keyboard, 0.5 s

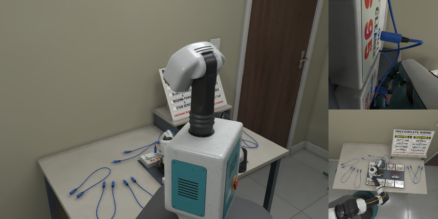R 72 854 1417, 60 50 63, -67 -11 73, 12, tips 18 28 106, 17 65 107, 7 43 74, -10 40 66, -22 39 59. Base. Camera 899, 1 42 91, 100 -2 0

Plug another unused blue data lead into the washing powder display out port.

> a18 r22 s19 x1 thumb 0 1 0 index 0 -1 0
